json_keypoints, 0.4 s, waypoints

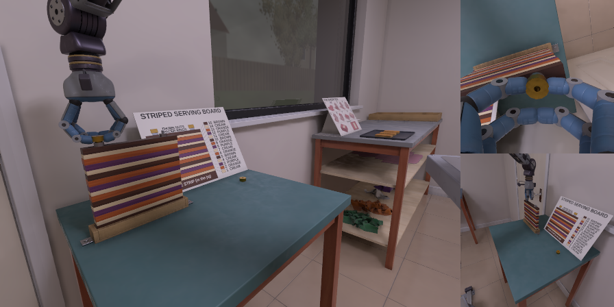R 886 41 1054, 0 0 -100, 54 84 0, 16, tips 20 -16 130, 18 16 131, -18 6 127, -18 -6 126. Base. Camera 385 331 1132, 48 -85 -23, -87 -49 -4
{"arm": {"points": [886.4, 40.8, 1173.7, 876.3, 26.0, 1053.6, 895.8, 56.5, 1053.7], "thumb": [19.7, -15.7, 130.4], "index": [18.4, 16.5, 130.7], "middle": [-18.4, 5.5, 126.5], "ring": [-18.4, -5.7, 126.2]}, "base": [0.0, 0.0, 0.000]}

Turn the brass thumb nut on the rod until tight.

{"arm": {"points": [871.0, 32.0, 1173.9, 859.7, 31.9, 1053.9, 881.5, 33.4, 1053.9], "thumb": [18.0, -7.1, 125.6], "index": [18.4, 0.5, 123.0], "middle": [-18.4, 1.5, 124.7], "ring": [-18.4, -1.7, 124.3]}, "base": [-0.1, -0.2, 0.000]}
